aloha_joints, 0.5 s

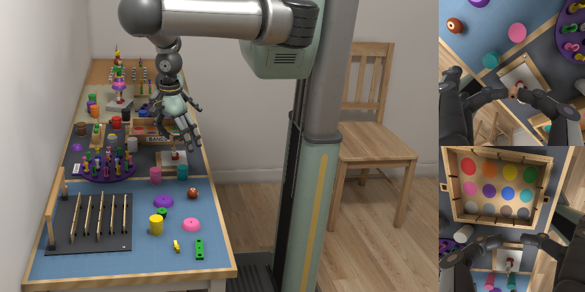R joints 100 38 -120 137 -68 -12 -6, 335 -171 112, 0 0 -100, -98 -18 0, 23, tips 0 -21 129, 23 101 131, 0 19 130, -23 101 131. L joints 96 12 -112 123 -71 -3 -23, 337 40 109, -5 4 -100, 75 -65 -6, 10, tips 0 16 129, 23 -81 144, 0 -12 130, -23 -78 145. Torso joints 786. Base. Camera 421 1310 723, -16 -88 -44, -99 15 5
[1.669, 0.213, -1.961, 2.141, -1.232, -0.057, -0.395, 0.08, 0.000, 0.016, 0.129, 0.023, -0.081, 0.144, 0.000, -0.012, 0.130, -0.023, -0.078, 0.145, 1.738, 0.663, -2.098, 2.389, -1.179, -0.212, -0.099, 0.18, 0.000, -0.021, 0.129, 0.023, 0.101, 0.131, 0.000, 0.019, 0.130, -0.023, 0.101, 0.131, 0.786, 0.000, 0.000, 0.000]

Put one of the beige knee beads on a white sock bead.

[1.652, 0.026, -1.978, 2.017, -1.184, -0.040, -0.315, 0.00, 0.000, 0.013, 0.127, 0.023, -0.081, 0.144, 0.000, -0.006, 0.128, -0.023, -0.078, 0.145, 1.743, 0.664, -2.095, 2.392, -1.181, -0.207, -0.096, 0.18, 0.000, -0.021, 0.128, 0.023, 0.104, 0.128, 0.000, 0.019, 0.130, -0.023, 0.103, 0.129, 0.784, 0.000, 0.000, 0.000]
